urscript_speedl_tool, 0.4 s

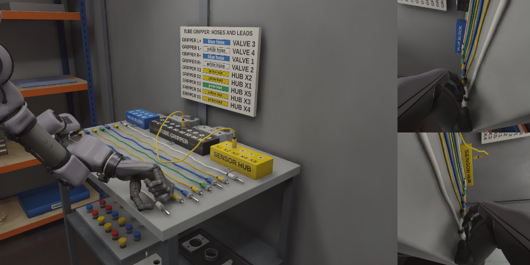R -92 420 682, 47 65 -60, 87 -22 44, 15, tips 16 25 109, 23 67 110, 5 44 74, -11 40 66, -27 37 60. L -521 421 1184, -53 65 55, -55 23 -80, 14, tips 15 -26 108, 23 -67 110, 5 -43 74, -11 -40 66, -27 -38 60. Base. Camera 1309, 0 32 95, 100 -1 0

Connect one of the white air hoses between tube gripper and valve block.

speedl(in_tool([0.008, -0.002, 0.005, 0.00, 0.00, 0.00]), a=5) # right
rq_move(218) # right
set_thumb([0.000, 0.003, -0.001]) # right
set_index([0.001, -0.002, -0.001]) # right
set_middle([0.000, 0.000, 0.000]) # right
set_ring([0.000, 0.000, 0.000]) # right
set_little([0.000, 0.000, 0.000]) # right
speedl(in_tool([0.005, 0.001, 0.006, 0.00, 0.00, 0.00]), a=5) # left
rq_move(217) # left
set_thumb([0.000, 0.000, 0.000]) # left
set_index([0.001, 0.003, 0.000]) # left
set_middle([0.000, 0.000, 0.000]) # left
set_ring([0.000, 0.000, 0.000]) # left
set_little([0.000, 0.000, 0.000]) # left
set_base([0.000, 0.000, 0.000])
